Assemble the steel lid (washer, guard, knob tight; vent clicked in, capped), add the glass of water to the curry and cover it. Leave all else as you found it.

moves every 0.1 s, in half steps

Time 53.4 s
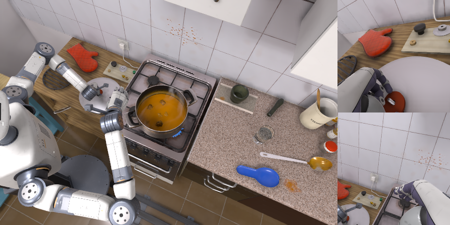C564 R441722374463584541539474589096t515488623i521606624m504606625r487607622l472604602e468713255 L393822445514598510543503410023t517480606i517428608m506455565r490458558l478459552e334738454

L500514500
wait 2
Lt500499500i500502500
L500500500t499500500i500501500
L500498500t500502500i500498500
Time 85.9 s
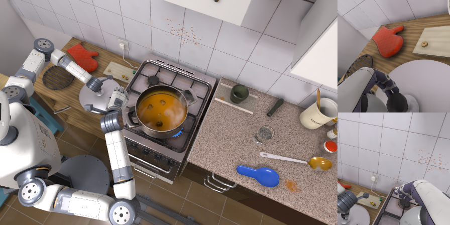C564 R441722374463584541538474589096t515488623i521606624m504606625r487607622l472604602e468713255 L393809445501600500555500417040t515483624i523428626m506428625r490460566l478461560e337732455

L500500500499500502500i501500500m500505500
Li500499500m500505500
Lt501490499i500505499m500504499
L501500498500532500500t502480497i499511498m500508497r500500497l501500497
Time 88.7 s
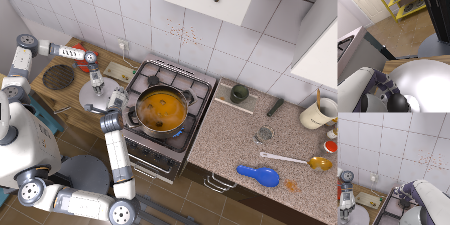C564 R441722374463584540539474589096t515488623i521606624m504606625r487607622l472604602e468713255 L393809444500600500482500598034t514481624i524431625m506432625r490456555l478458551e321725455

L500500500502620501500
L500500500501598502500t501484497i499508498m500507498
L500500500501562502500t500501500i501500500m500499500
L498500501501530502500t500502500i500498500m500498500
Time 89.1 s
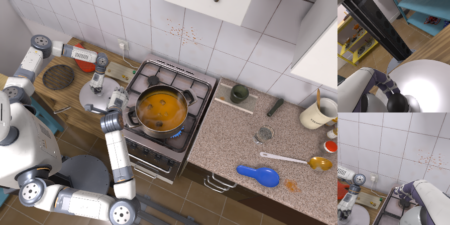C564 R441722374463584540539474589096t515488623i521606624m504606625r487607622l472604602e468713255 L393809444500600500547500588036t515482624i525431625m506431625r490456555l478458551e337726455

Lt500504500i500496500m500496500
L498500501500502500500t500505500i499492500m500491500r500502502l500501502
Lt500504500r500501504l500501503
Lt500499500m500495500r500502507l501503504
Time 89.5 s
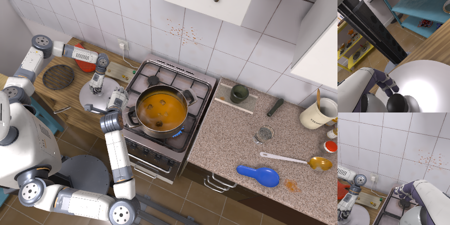C564 R441722374463584540538474589096t515488623i521606624m504606625r487607622l472604602e468713255 L393809444500600500551500586047t515487624i524424626m506425625r490458557l478459552e337726455

L500500500500488500500i500499500m500499500r500500504l501501505
L500502500500448500500r500500502e471496500
L500502500500408500500r500500502l500500503
L500500500500386500500
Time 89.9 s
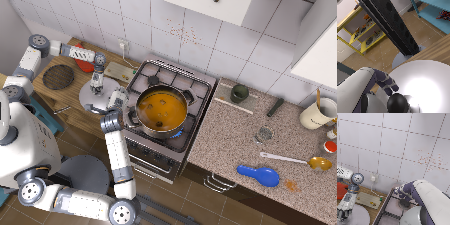C564 R441721374463584541538474589096t515488623i521606624m504606625r487607622l472604602e468712255 L393809444500600500521500598048t515485624i524422626m506422625r490458562l479461557e331725455

L500500500500382500500r500500502l500500502
L502498501500380500500r500500502
L502498501501382498500
L500500500501394498500r500501501
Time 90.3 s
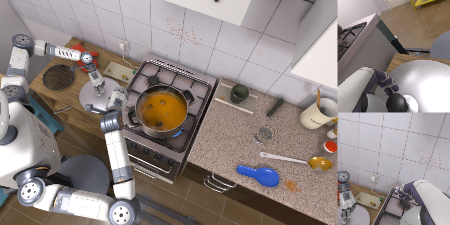C564 R441722374463584541539474589096t515488623i521606624m504606625r487607622l472604602e468712255 L393809444499600500442499581048t515485624i524422626m506422625r490459565l478461559e312724453

L500500500501402498500
L500500500500416500500r500501501
L500498500501432498500
L500498500501444498500
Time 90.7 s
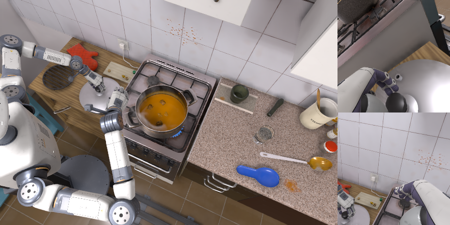C564 R441722374463584541538474589096t515488623i521606624m504606625r487607622l472604602e468712255 L393809445499600500408499539048t515485624i524422626m506422625r490460566l478461559e301721449

L500500500500448500500
L501500498500448500500
L500500500500448500500
L500500500500448500500
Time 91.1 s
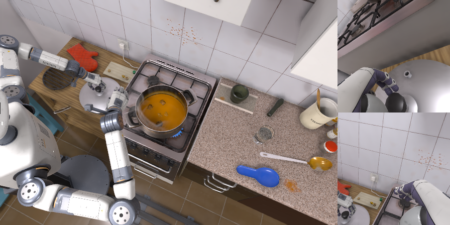C564 R441722374463584541539474589096t515488623i521606624m504606625r487607622l472604602e468712255 L393809444499600500400499499048t515485624i524422626m506422625r490460566l478461559e297721448

L501500502500446500500
L501500502500446500500
L501500502500440500500
L502500501500426500500
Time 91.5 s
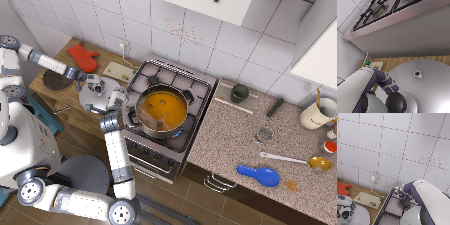C564 R441722374463584541538474589096t515488623i521606624m504606625r487607622l472604602e468712255 L393809444499600499406499466048t515485624i524422626m506422625r490460566l478461559e299721449

L502498501502412499500
L502498501502400499500e574518526
L499500502500390500500
L501500504499384502500e615518527
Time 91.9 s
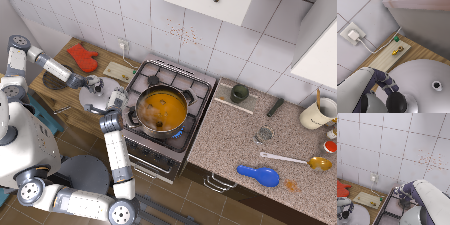C564 R441722374463584540538474589096t515488623i521606624m504606625r487607622l472604602e468712255 L393809445501600500453500412048t515485624i524422626m506422625r490460566l478461559e311725453

L498502499499380502500
L500500500501380502500
L499500498499382504500t500496500i500504500m500504500
L499500498499410504500t500495500i500505500m500505500e571516498
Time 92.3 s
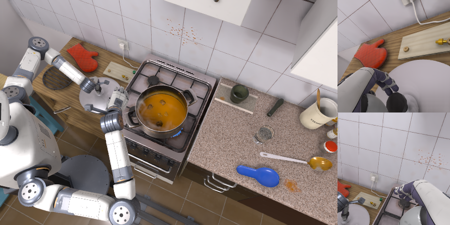C564 R441722374463584540539474589096t515488623i521606624m504606625r487607622l472604602e468713255 L393809445501600500533500406046t515484624i524423626m506423625r490460566l478461559e333730455

L499502498499448502500t500495500i500505500m500505500
L498500499499476502500t500495500i500506500m500505500
Lt500501500i500501500m500505500
Lt501497499i499502499m500502499
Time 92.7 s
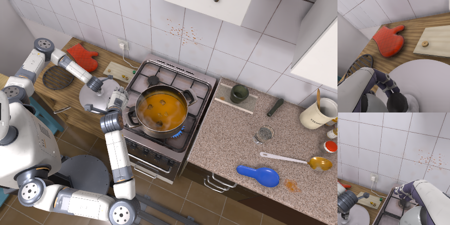C564 R441722374463584540538474589096t515488623i521606624m504606625r487607622l472604602e468713255 L393809445500600500556500417038t514481625i524428626m506428626r490460566l478461559e338731455

Lt502482496i499508498m500507497r500500498l501500499
Lt503469491i498514496m499512495r500500497l501500497
L500500500500518500500t504464488i498517495m499516494
L502500501500560500500i498518495r500500497l500500497
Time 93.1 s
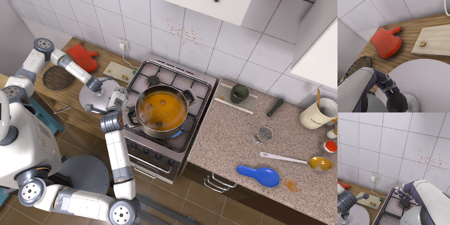C564 R441722374463584541539474589096t515488623i521606624m504606625r487607622l472604602e468713255 L393809445500600500548500412034t514478624i524429625m506429625r491460563l479461557e337731455

L502500501500598500500i498519495m500516494r500500497
L500500500500616500500l500500498
L500500500499618498500r500500497l501499498e391472491
L500500500499620498500
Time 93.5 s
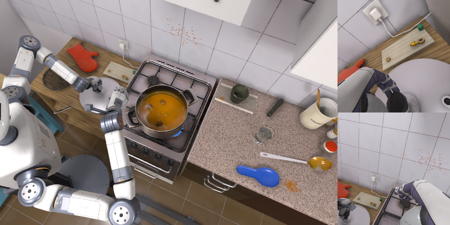C564 R441722374463584541538474589096t515488623i521606624m504606625r487607622l472604602e468713255 L393809445500600499471499404034t515478624i524429625m506430625r491460560l479460554e320727455

L501500498500616500500r499499497l500499498
L499500498500610500500
L499502498498600499500
L500500500499584498500r500499499l500499498
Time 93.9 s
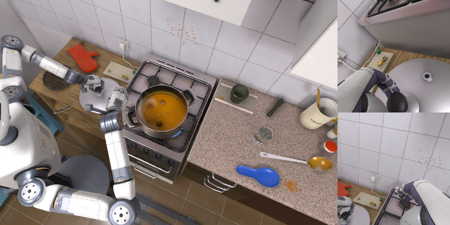C564 R441722374463584541539474589096t515488623i521606624m504606625r487607622l472604602e468713255 L393809444499600500414499449034t515478624i524429625m506430625r490459557l478459552e302723450

L499500502499568498500
L499502502499560498500
L499502502500556500500t503466488r500499499
L499500502500554500500
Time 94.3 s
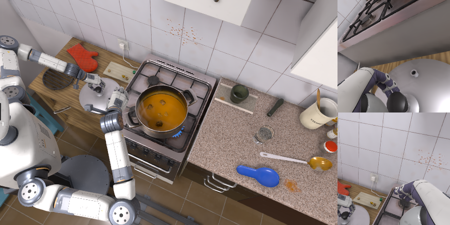C564 R441722373463584541539474589096t515488623i521606624m504606625r487607622l472604602e468713255 L393809444499600500401499489034t515478624i524429625m506430625r490458556l478458551e297721448

L499500502500554500500
L500502500500552500500
L501502498500552500500
L501500498500554500500
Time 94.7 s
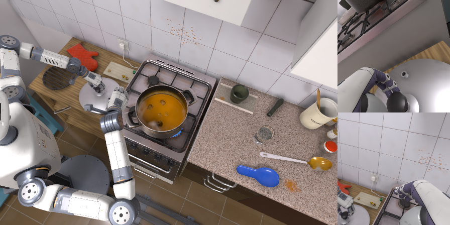C564 R441722374463584541538474589096t515488623i521606624m504606625r487607622l472604602e468713255 L393809444499600500403499525034t515478624i524429625m506430625r490458556l478458551e299722449

L500502500500564500500
L500502500500574500500
L501500498498584499500e554504521
L501500498498598499500
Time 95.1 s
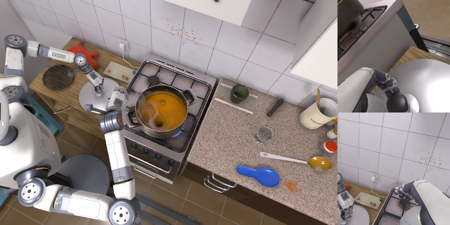C564 R441722374463584541538474589096t515488623i521606624m504606625r487607622l472604602e468713255 L393809444499600500430500571034t515478624i524429625m506430625r490458556l478458551e306723451

L500500500500610500500
L500502500500616500500e598510520
L500502500500620500500
L500500500500620500500
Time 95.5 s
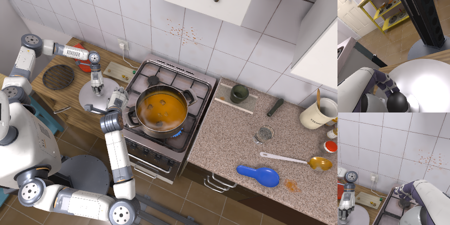C564 R441722374463584540539474589096t515488623i521606624m504606625r487607622l472604602e468713255 L393809444500600500503500600034t515478624i524429625m506430625r490458556l478458551e325725455

L500500500500612500500t501475493i499513497m500511497r500499500e586502502
L499500502502580501500t500493499i500504499m500503499r500499500
L499500502502544501500t500501500i500499500m500499500r500501500
Lt500503500i499497500m500497500r500501500
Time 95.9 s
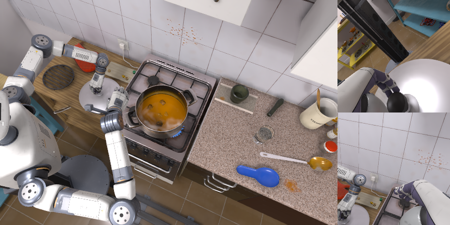C564 R441722373463584541539474589096t515488623i521606624m504606625r487607622l472604602e468713255 L393809444500600500550500587038t515480624i524427625m506428625r490458556l478458551e337725455

L500502500500506500500t500505500i499495500m500495500
Lt500506500i500493500m500493500r500501502l500501501
L500500500t500503500i500497500m500496500r500501506l500502505
Ll500502504
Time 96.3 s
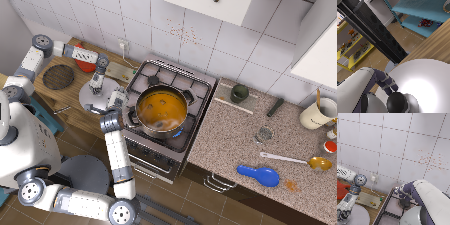C564 R441722374463584540538474589096t515488623i521606624m504606625r487607622l472604602e468713255 L393810444500600500551500586049t515485624i524421625m506422625r490459559l478459552e338725455

L500500500500470500500l501501506
L500500500500426500500t500499500r500500502
L498502501500394500500r500500502l501500504e419494499
L499500502500382500500r500500502l500500502
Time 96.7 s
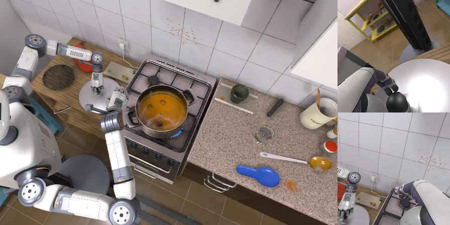C564 R441722374463584540539474589096t515488623i521606624m504606625r487607622l472604602e468713255 L393810444500600500500500600048t515484624i524422625m506422625r490459564l479461559e329725455

L500498500500380500500r500500502
L500498500500380500500r500500502
L500498500501388498500
L500500500501398498500
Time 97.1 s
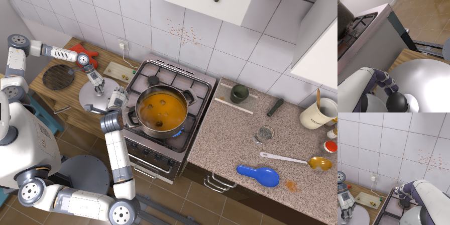C564 R441722374463584541539474589096t515488623i521606624m504606625r487607622l472604602e468713255 L393810444499600500428499569048t515484624i524422625m506422625r490459566l479461559e309723452

L500500500501408498500
L500500500500424500500
L502498499501440498500
L502500499500446500500
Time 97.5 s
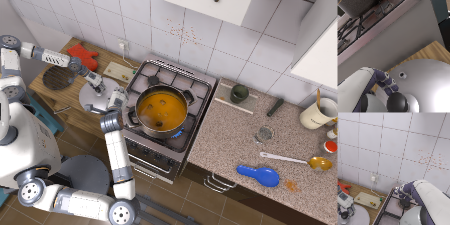C564 R441722374463584541539474589096t515488623i521606624m504606625r487607622l472604602e468713255 L393810444500600500403500525047t515484624i524422625m506422625r490459566l479461559e300722449

L500500500500448500500
L500500500500448500500
L500500500500448500500
L502500501500448500500
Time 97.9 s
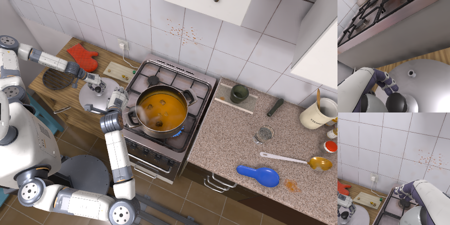C564 R441722374463584541538474589096t515488623i521606624m504606625r487607622l472604602e468713255 L393810444499600500401499489047t515484624i524422625m506422625r490459566l479461559e297721448

L501500502500446500500
L502500501501446498500
L500500500500434500500
L501498502500420500500
